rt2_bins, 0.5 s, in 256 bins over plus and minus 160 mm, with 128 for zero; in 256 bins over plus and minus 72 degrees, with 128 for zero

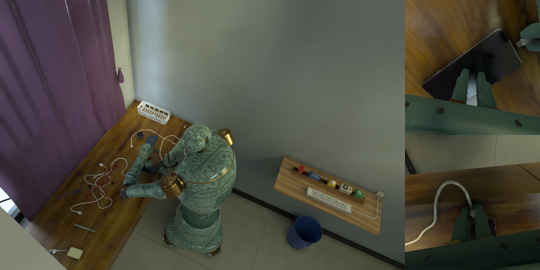R 344 70 269, 26 11 -96, -42 91 -1, 10. L 439 114 275, 0 0 -100, -91 42 0, 15. Base. Camera -390 815 2120, 32 -52 -80, -75 -65 12

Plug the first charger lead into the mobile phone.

0 131 128 129 128 129 128 244 128 128 128 128 128 128 220 128 128 128
